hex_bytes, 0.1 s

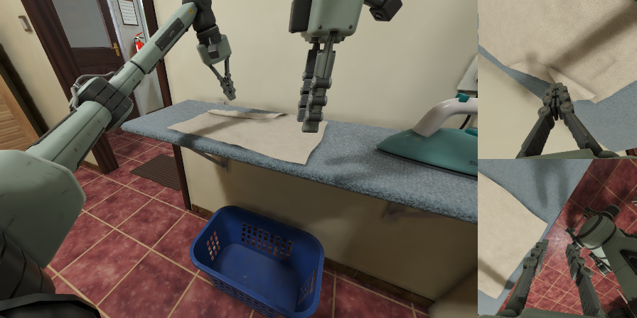R 116 104 308, 0 100 -1, -10 -1 -99, 38. L -28 146 642, 32 94 15, -89 35 -29, 0. Camera 1090, 0 53 85, 100 0 0

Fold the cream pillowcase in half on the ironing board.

7F477087D7E98018FDAB874983B8337377138CAFFF
